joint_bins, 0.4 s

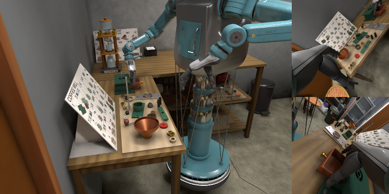R joints 10 52 -29 99 82 -55 -62, 365 -267 52, 3 2 -100, 29 96 3, 72, tips 15 -12 123, 15 105 124, 6 44 74. L joints 117 111 -126 138 74 -50 0, 309 350 241, 0 0 -100, -86 50 0, 96, tips 15 12 123, 21 -106 124, 4 -106 125. Torso joints 390. Base. Camera 780 963 588, -33 -83 -46, -92 40 -5

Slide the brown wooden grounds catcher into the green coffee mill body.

96 144 132 162 118 149 144 190 128 128 128 128 128 128 128 128 128 128 128 128 128 128 128 128 255 128 128 128 128 128 128 128 128 128 128 128 128 128
